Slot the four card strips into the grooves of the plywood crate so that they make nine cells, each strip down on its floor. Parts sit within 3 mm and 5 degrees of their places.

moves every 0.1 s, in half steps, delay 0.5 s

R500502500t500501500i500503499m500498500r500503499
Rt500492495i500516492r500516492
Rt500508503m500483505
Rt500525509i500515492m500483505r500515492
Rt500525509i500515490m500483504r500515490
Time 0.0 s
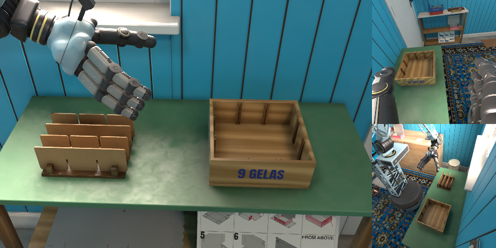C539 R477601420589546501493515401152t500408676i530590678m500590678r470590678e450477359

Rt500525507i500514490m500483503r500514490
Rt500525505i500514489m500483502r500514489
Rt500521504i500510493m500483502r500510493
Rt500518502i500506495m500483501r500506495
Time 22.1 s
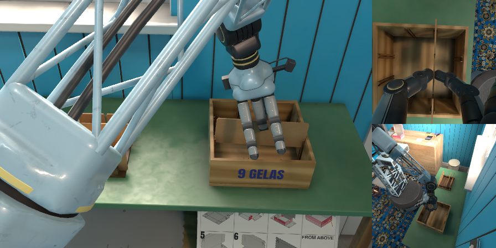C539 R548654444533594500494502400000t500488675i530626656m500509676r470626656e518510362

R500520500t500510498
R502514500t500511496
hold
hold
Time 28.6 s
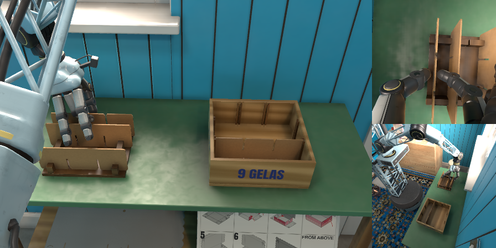C539 R433668472535594499497500400012t500481676i530619662m500517678r470622660e457529401

Rt500508498m500489496
Rt500510497m500488496
Rt500512495m500487494
Rt500514494m500486493
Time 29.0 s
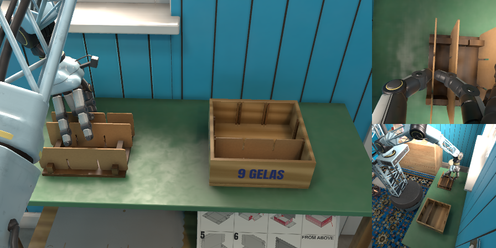C539 R433668472535594499496500400000t500486676i530619662m500509676r470622660e457529401

Rt500515493
Rt500516492
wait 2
R500486500
R500468500e510478490
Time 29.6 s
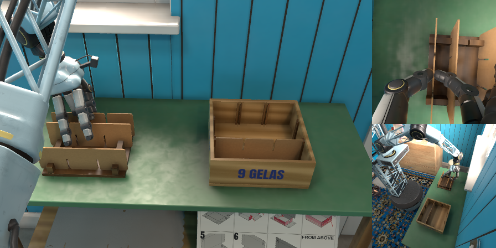C539 R433668472535594499496500400000t500488676i530619662m500509676r470622660e457529401

R500452500
R500444500
R500428500
R504416500
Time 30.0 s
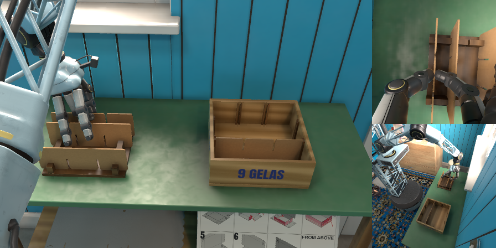C539 R433668472535594499496500400000t500489675i530619662m500510676r470622660e457529400

R516414500
R528426498
R536456498
R538482498e528486486
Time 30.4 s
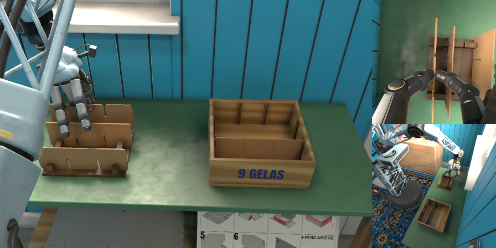C539 R433659472535594499497501400000t500489675i530619662m500510676r470622660e458524398

R524498500e520498494
Re506498498
hold
hold
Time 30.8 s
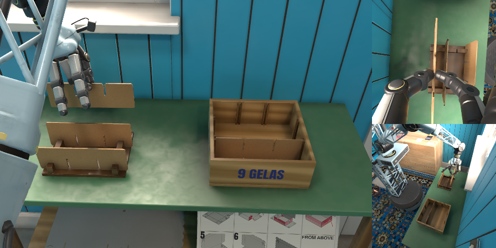C539 R437640472535594500497501400000t500489675i530619662m500510676r470622660e462511390

R520504498
R542502496
R570502493
R590502493498500502500
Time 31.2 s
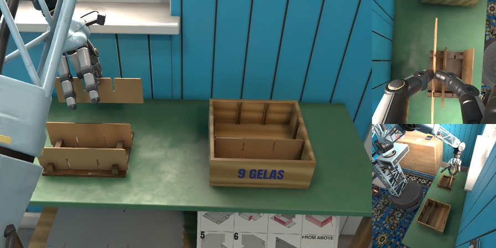C539 R441638472535594499497500400000t500489675i530619662m500510676r470622660e465511390

R604502493
R612500493500502504500
R612500491e566490470
R614502489
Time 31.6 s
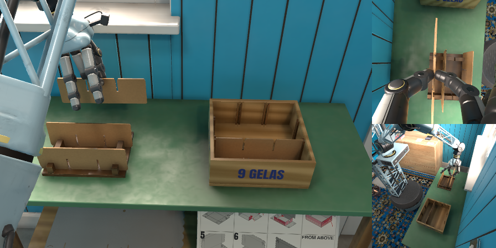C539 R445639472536593499496500400000t500489675i530619662m500510676r470622660e467510389

R614504491500500502500
R612502491
R612502491500500502500
R612502491500500502500
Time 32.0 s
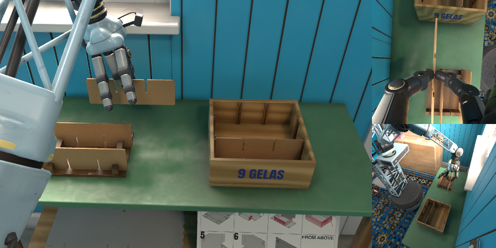C539 R469638470534594498496500400000t500489675i530619662m500510676r470622660e481508383

R612502491500502502500e558508472
R612502493500502502500
R614504493500500502500
R612506491500500502500
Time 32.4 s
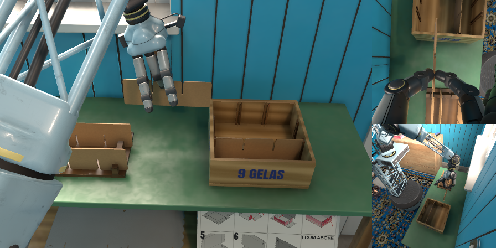C539 R490638468533595498496500400000t500489675i530619662m500510676r470622660e490507379

R610510491
R604514493
R586514493500500500500
R564512496
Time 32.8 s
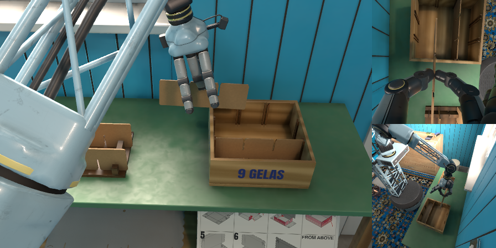C539 R517639466531595498495499400000t500489675i530619662m500510676r470622660e505510372

R540510496e522512490
R522506498e516506492
R512502498e506498494
Re500496498
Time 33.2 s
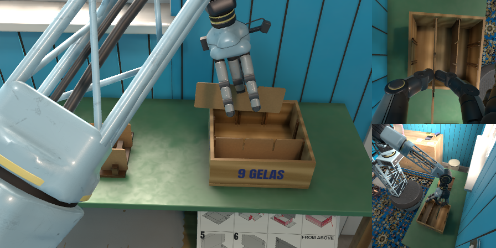C539 R540641465530595497495499400000t500489675i530619662m500510676r470622660e514515369

hold
hold
R500502500
hold
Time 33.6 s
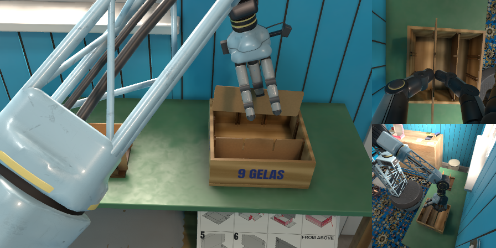C539 R548642464530595497495499400000t500489675i530619662m500510676r470622660e518518368

R500504500
R500512500
R500520500500502502500
R500524500
R502522500
R504522500
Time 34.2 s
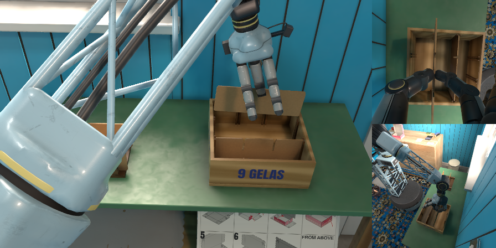C539 R548642464530595497495499400000t500489675i530619662m500510676r470622660e518518368

R506522500500500498500
R504522498500500496500
R498522498500500494500
R494526500500500492500
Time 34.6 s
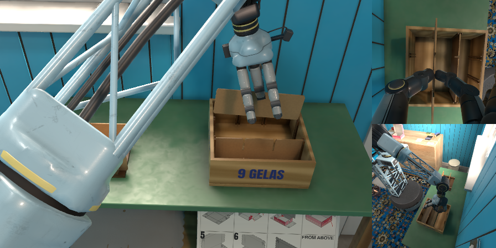C539 R548645464529596497494499400000t500489675i530619662m500510676r470622660e518520369

R492532500500500492500
R494542500500500494500
R496548500500500496500
R500550500
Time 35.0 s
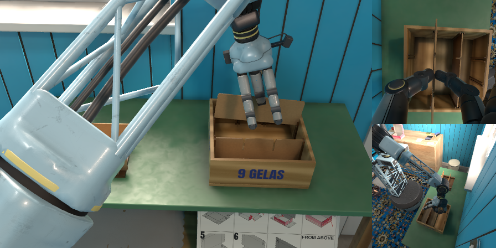C539 R549650464530595497494499400000t500489675i530619662m500510676r470622660e518522370

R500546500
R500538500
R500528500
R500518500
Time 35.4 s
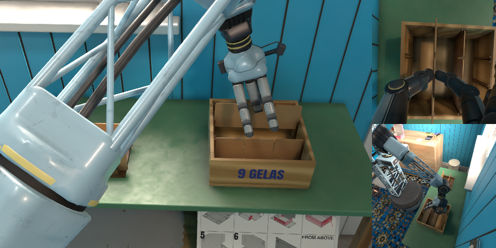C539 R548656464535594497494499400000t500489675i530619662m500510676r470622660e516524374

R500512500
hold
hold
Rt500487501i500507494m500507500r500505495
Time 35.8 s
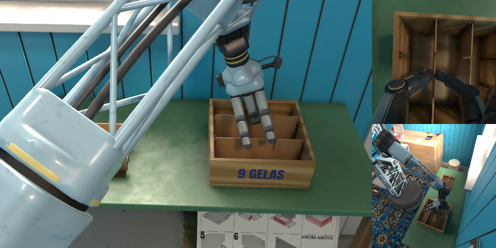C539 R548665464535594497494499400000t500489675i530619662m500510676r470622660e516529377

Rt500486501m500507499
Rt500487500r500505495
Rt500491500m500507500r500505495
Rt500500501m500502502
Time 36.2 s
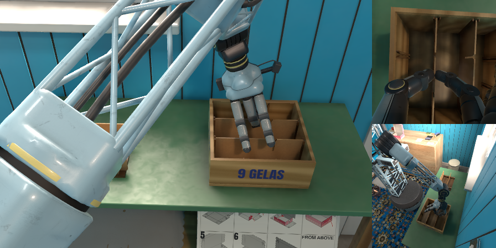C539 R548668464535593497494499400000t500490675i530619662m500510676r470622660e516531378

Rt500503501m500500502r500505495
R500502500t500505500m500497502r500505495
Rt500504500m500498502
hold
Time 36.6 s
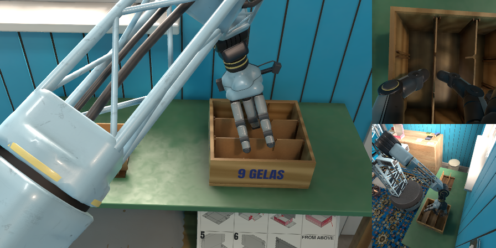C539 R548668464535593497494499400017t500477675i530625656m500517675r470623659e516531378

hold
hold
hold
R500482500
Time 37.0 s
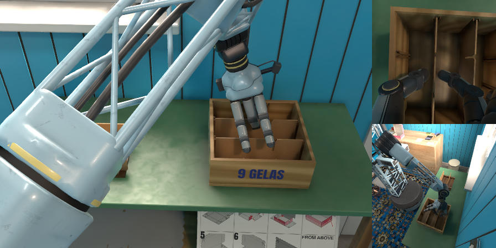C539 R548668464535593497494499400014t500480676i530626656m500517677r470624657e516531378

R500460500
R496438500504506500500
R488430498508512502500e496448472
R478438498512520504500e496448470
R470454498516528506500
R462474498518534506500
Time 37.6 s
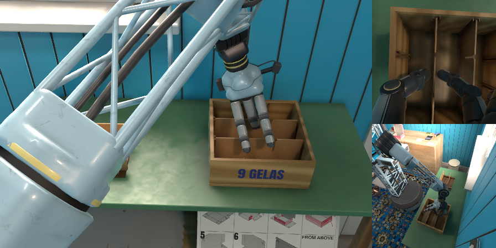C539 R548667464535593497494499400012t500481676i530626656m500516678r470625657e515530378

R458484498518534508500
R456492498518534508500
R456498498516534508500
R456502498516532510500
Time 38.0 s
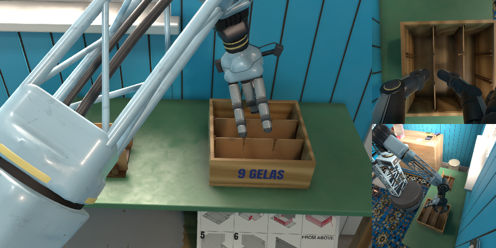C539 R545652464534594500483506402012t500481676i530626656m500516678r470625657e514518372

R454504496516532510500
R456502496516534510500
R454502498514534510500
R454504498514534510500
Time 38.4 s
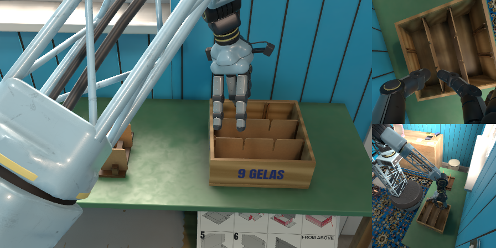C539 R535648464529595505458517411012t500481676i530626656m500516678r470625657e509511370

R456504498514534512500
R454502496512534512500
R454502496512534512500
R454504498510534514500
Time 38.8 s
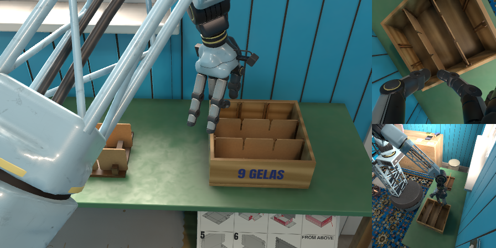C539 R527648463525596509439523425012t500481676i530626656m500516678r470625657e506508370

R454502498510534514500e490488494
R456504498508534514500
R454504498508536514500
R454502498508536514500
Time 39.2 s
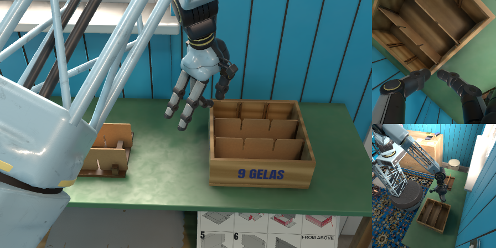C539 R516649463520597514418524448012t500481676i530626656m500516678r470625657e500503370

R454502496506534514500
R454502496504534514500
R454504498504536516500
R454504498502536516500
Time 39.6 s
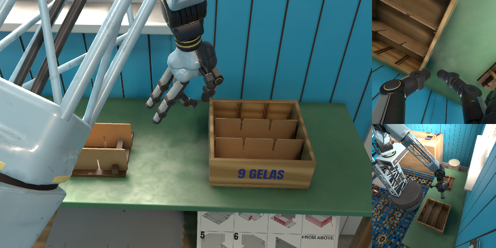C539 R506649463514598517405518473012t500481676i530626656m500516678r470625657e497501370

R454504498502534516500
R454502500502534516500
R454502498500536516500
R454502498498536514500
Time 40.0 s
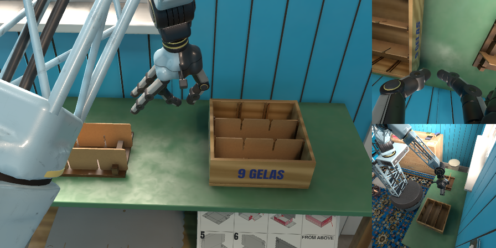C539 R497649462509598518401510497012t500481676i530626656m500516678r470625657e493499370

R454504498496534514500
R454504498496534516500
R456504498496534516500
R456502498494536516500
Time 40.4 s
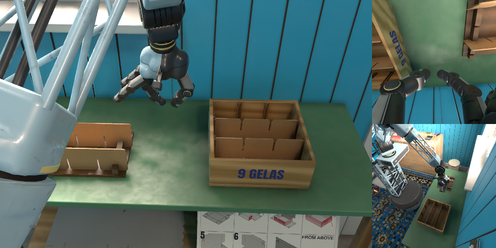C539 R486649462502598518404497527012t500481676i530626656m500516678r470625657e489498371

R454502500494536516500
R454504500492534516500
R454504498492534514500
R456502500490534514500
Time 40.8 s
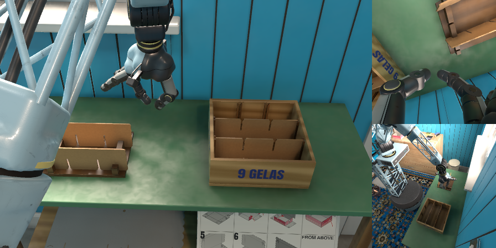C539 R477650462496599517413489548012t500481676i530626656m500516678r470625657e486498372

R456502498490534514500
R456504498488534514500
R454504498488534514500
R454504500488534514500
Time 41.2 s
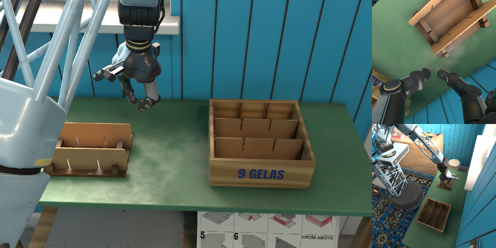C539 R467650461489598514431482570012t500481676i530626656m500516678r470625657e484498374

R456504498486532514500
R456504500486532512500
R456502500484534512500
R452502498484534512500
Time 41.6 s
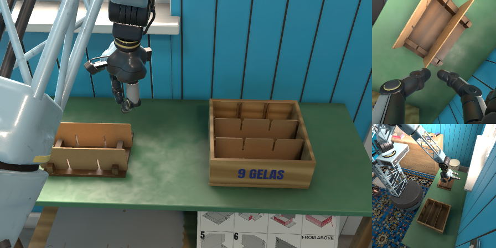C539 R458650461483598510453482586012t500481676i530626656m500516678r470625657e481499376

R450504498484532510500
R448504498488524508500
R446504500492514506500
R462502498496506504500
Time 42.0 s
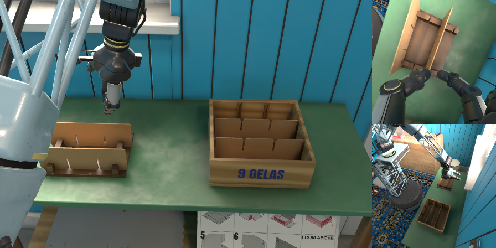C539 R447651461475597506481489598012t500481676i530626656m500516678r470625657e477501379

R478502500
R490502500500500500500
hold
R498502500
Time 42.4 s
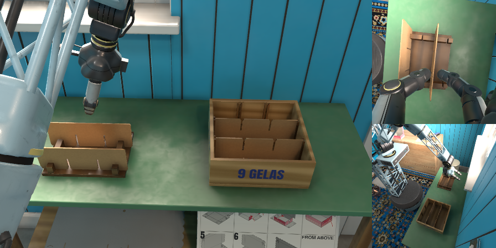C539 R437651461469595502501498600012t500481676i530626656m500516678r470625657e473503381

hold
hold
hold
R502518500
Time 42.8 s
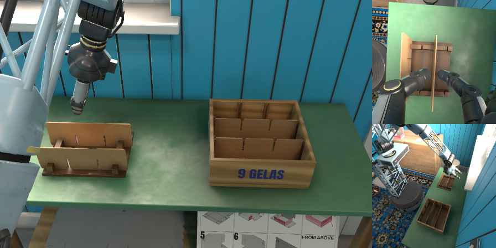C539 R431651461468595501504500600012t500481676i530626656m500516678r470625657e471503383

R502536502
R502554504
R502558504
R502552502
R502540502
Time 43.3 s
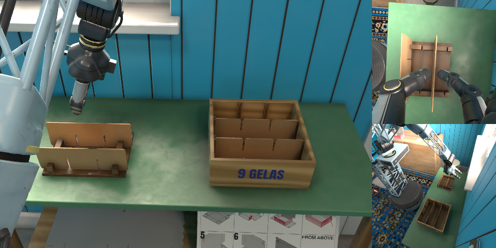C539 R431652461468595501503500600012t500481676i530626656m500516678r470625657e471504383

R500532500
R500526500
R500516500
hold
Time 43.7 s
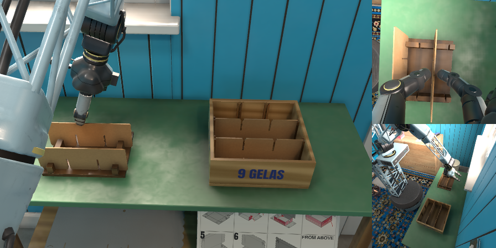C539 R431662461468595500503501600012t500481676i530626656m500516678r470625657e471509387

hold
hold
Rt500508499m500490497
Rm500488496
